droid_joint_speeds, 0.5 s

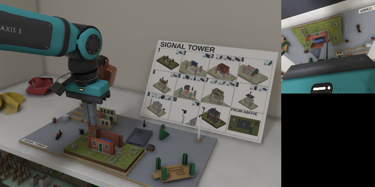R joints 18 -10 116 1 67 -9, 548 -153 106, 12 -2 -99, 16 99 0, 2. Camera -62 -475 450, 89 27 -36, 29 -96 2

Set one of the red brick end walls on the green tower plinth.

[-0.02, 0.10, -0.06, -0.04, 0.17, 0.03, 1.00]
